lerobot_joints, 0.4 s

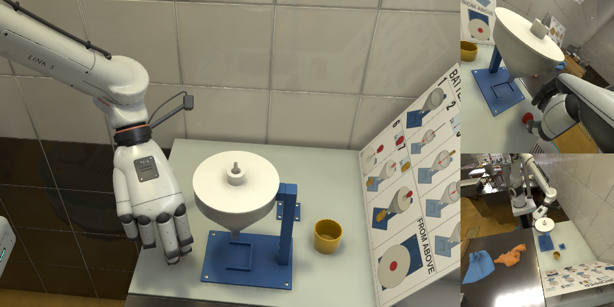R joints -35 16 119 -66 75 110, 507 129 918, 3 -5 -100, 36 -93 6, 39, tips 22 36 177, 34 96 178, 9 97 178, -14 57 94, -30 56 85. Torso joints 517. Base. Camera 623 -410 1621, -1 74 -67, 100 0 -1
{"j1.pos": -34.8, "j2.pos": 16.0, "j3.pos": 119.4, "j4.pos": -65.6, "j5.pos": 75.1, "j6.pos": 109.8, "grip.pos": 29, "thumb_x.pos": 21.5, "thumb_y.pos": 36.1, "thumb_z.pos": 176.7, "index_x.pos": 34.0, "index_y.pos": 96.4, "index_z.pos": 177.7, "middle_x.pos": 9.1, "middle_y.pos": 97.0, "middle_z.pos": 178.1, "ring_x.pos": -13.8, "ring_y.pos": 57.1, "ring_z.pos": 94.0, "little_x.pos": -30.4, "little_y.pos": 55.5, "little_z.pos": 84.8, "t1.pos": 517.1, "forward.pos": 0.0, "left.pos": 0.0, "turn_left.pos": 0.0}

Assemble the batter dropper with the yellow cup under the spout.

{"j1.pos": -34.8, "j2.pos": 19.3, "j3.pos": 120.2, "j4.pos": -65.9, "j5.pos": 71.7, "j6.pos": 114.3, "grip.pos": 26, "thumb_x.pos": 21.5, "thumb_y.pos": 39.1, "thumb_z.pos": 176.7, "index_x.pos": 34.0, "index_y.pos": 94.4, "index_z.pos": 177.7, "middle_x.pos": 9.1, "middle_y.pos": 94.0, "middle_z.pos": 178.0, "ring_x.pos": -13.9, "ring_y.pos": 57.3, "ring_z.pos": 93.6, "little_x.pos": -30.2, "little_y.pos": 55.5, "little_z.pos": 84.8, "t1.pos": 517.1, "forward.pos": 0.0, "left.pos": -0.1, "turn_left.pos": 0.0}
